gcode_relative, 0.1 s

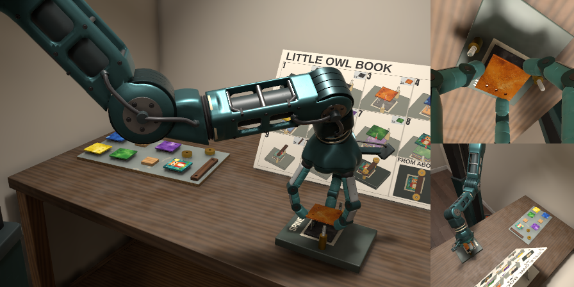R 249 -493 910, -1 0 -100, -91 42 1, 54, tips 0 -32 151, 32 18 152, -32 18 152. Base. Camera -461 -374 1330, 92 10 -39, 12 -99 2

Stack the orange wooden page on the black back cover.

G91 G1 X0.3 Y0.2 Z-0.4 A0.0 B0.0 C0.0 S39.0
M100 (middle) 0.5 1.0 -0.5
